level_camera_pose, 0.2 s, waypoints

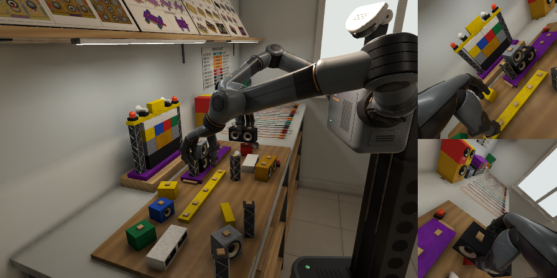R 138 368 1126, 1 100 0, 45 0 89, 45, tips 17 14 124, 26 76 125, 6 76 125, -15 76 121. L -35 334 738, -1 100 -1, 80 0 -60, 62, tips 17 -7 124, 27 -86 125, 6 -86 125, -16 -86 121. Base. Camera 508, -2 34 94, 100 5 0
R534592531501600500545500589045t500500500i500500500m500500500r500500500 L491583435499600499580500440062t500500500i500500500m500500500r500500500 B500500500

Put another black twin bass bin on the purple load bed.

R527592531500600500512500599031t501519497i499489498m500494499r500498500 L496586420500600499580499440062 B500500499
